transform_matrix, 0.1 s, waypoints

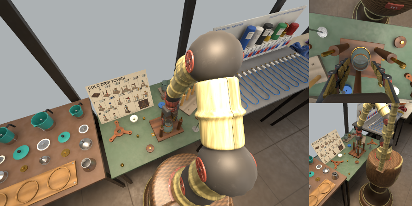R 416 -96 126, 0 0 -100, -19 98 0, 66. Base. Head -23 55. Camera 45 162 961, 53 -22 -82, -39 -92 0
matrix: -0.983 -0.186 -0.001 0.416 -0.186 0.983 0.000 -0.096 0.001 0.001 -1.000 0.126; gripper: 0.066
base: 0.000 0.000 0.000
head: -0.398 0.957

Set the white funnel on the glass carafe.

matrix: -0.981 -0.194 0.000 0.416 -0.194 0.981 0.002 -0.096 0.000 0.002 -1.000 0.156; gripper: 0.074
base: 0.000 -0.001 0.000
